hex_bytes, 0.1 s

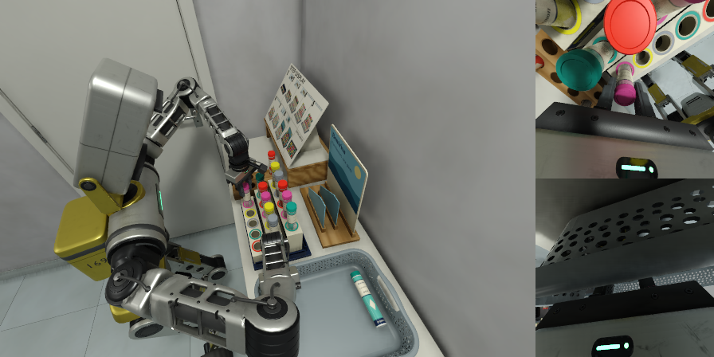R -8 760 215, 12 78 -61, 98 0 19, 34. L -133 649 599, 0 100 0, -59 0 -81, 31. Base. Camera 791, -5 70 71, 100 8 0

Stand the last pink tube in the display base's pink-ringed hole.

800800800800800800FFF7FF800807800800800A0E800800800
